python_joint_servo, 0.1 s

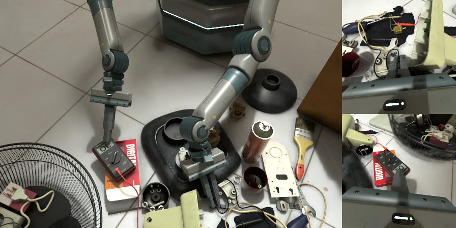R joints 74 1 -107 50 44 -29 -120, 872 83 92, 68 30 -67, 41 -91 0, 0. L joints 53 18 -37 35 2 -67 76, 828 486 20, 32 54 -78, 87 -50 0, 9. Torso joints 15. Camera 1138 536 915, -47 -33 -82, -57 82 0
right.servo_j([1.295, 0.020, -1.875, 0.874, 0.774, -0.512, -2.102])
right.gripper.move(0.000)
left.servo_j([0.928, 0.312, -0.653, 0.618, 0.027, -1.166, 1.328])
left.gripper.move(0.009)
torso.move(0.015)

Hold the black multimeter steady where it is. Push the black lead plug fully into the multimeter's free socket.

right.servo_j([1.290, 0.016, -1.880, 0.862, 0.792, -0.510, -2.116])
left.servo_j([0.930, 0.311, -0.653, 0.611, 0.028, -1.160, 1.327])
left.gripper.move(0.000)
